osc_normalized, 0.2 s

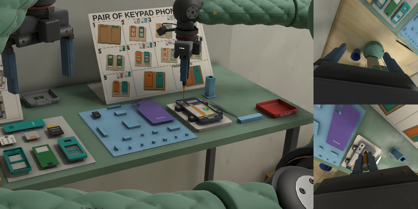R 669 -287 107, -1 0 -100, 40 -92 0, 15. L 550 328 302, 0 0 -100, 0 -100 0, 110. Camera -111 798 604, 58 -71 -41, -77 -64 3

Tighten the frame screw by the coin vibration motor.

[0.000, 0.000, 0.000, 0.001, 0.002, 0.543, 1.00, 0.000, 0.000, 0.000, 0.000, 0.000, 0.000, -1.00]
